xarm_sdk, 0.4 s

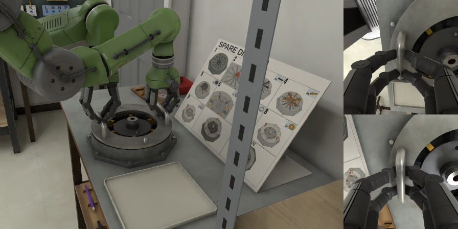R 484 -154 84, 10 8 -99, -95 30 -7, 0, tips 18 -5 145, 18 2 145, -18 4 146, -18 -5 144. L 312 -100 98, -12 -13 -98, 95 -31 -8, 6, tips 19 10 145, 18 -12 147, -18 -9 146, -18 8 145. Base. Camera -61 -736 472, 64 63 -44, 72 -69 6
right.set_servo_cartesian([483.5, -153.7, 83.9, -175.9, 5.9, -107.3])
right.set_gripper_position(0)
right.move_thumb(18.2, -4.8, 145.3)
right.move_index(18.4, 2.0, 145.4)
right.move_middle(-18.4, 4.4, 145.5)
right.move_ring(-18.4, -4.5, 144.4)
left.set_servo_cartesian([311.6, -100.0, 98.2, -175.6, 9.1, 72.6])
left.set_gripper_position(38)
left.move_thumb(18.9, 10.1, 145.4)
left.move_index(18.4, -11.5, 146.8)
left.move_middle(-18.4, -8.5, 145.7)
left.move_ring(-18.4, 8.4, 145.2)
base.move(0.0, 0.0, 0.0)

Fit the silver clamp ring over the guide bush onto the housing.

right.set_servo_cartesian([483.1, -152.0, 76.1, -176.2, 5.0, -107.3])
right.move_thumb(18.3, 23.8, 125.6)
right.move_index(18.4, -37.5, 112.4)
right.move_middle(-18.4, -34.7, 114.1)
right.move_ring(-18.4, 32.4, 115.7)
left.set_servo_cartesian([312.9, -98.2, 91.3, -175.6, 9.3, 72.6])
left.set_gripper_position(0)
left.move_thumb(18.7, -20.8, 125.4)
left.move_index(18.4, 34.1, 111.6)
left.move_middle(-18.4, 31.5, 117.7)
left.move_ring(-18.4, -29.8, 117.7)
